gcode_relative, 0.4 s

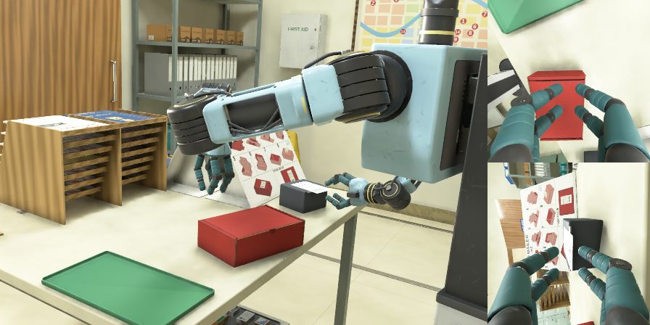R 467 -351 87, 98 -7 -18, -18 1 -98, 27, tips 18 -21 131, 19 22 131, -19 23 131, -19 -23 131. L 507 130 176, 0 0 -100, 99 -14 0, 17, tips 19 17 131, 19 -16 131, -19 -17 131, -19 17 131. Base. Camera -336 911 516, 67 -70 -23, -72 -70 5

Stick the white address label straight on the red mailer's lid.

T1 G91 G1 X26.0 Y-0.9 Z-4.0 A0.2 B-1.4 C-0.3 S16.0
T1 M100 (thumb) 0.0 4.6 0.0
T1 M100 (index) 0.0 -4.8 0.0
T1 M100 (middle) 0.0 -4.8 0.0
T1 M100 (ring) 0.0 5.1 -0.1
T2 G91 G1 X0.0 Y0.0 Z0.0 A0.0 B0.0 C0.0 S17.5
